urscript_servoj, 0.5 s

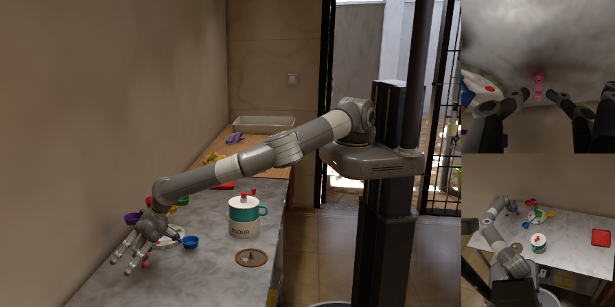R joints -37 95 -68 55 -96 -53 129, 847 64 63, 35 -25 -90, 59 81 0, 31, tips 0 -28 176, 30 123 159, 0 26 178, -30 125 157. Torso joints 913. Base. Camera 708 1321 802, -13 -94 -30, -99 15 -2
servoj([-0.6541, 1.6596, -1.1840, 0.9647, -1.6713, -0.9216, 2.2497])
rq_move(204)
set_thumb([0.000, -0.028, 0.176])
set_index([0.030, 0.123, 0.159])
set_middle([0.000, 0.026, 0.178])
set_ring([-0.030, 0.125, 0.157])
set_torso([0.913])
set_base([0.000, 0.000, 0.0000])

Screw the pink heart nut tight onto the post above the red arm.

servoj([-0.6467, 1.6766, -1.1818, 0.9465, -1.6713, -0.9124, 2.2582])
rq_move(250)
set_thumb([0.000, -0.018, 0.176])
set_index([0.030, 0.125, 0.157])
set_middle([0.000, 0.015, 0.178])
set_ring([-0.030, 0.124, 0.157])
set_base([0.000, 0.000, -0.0002])
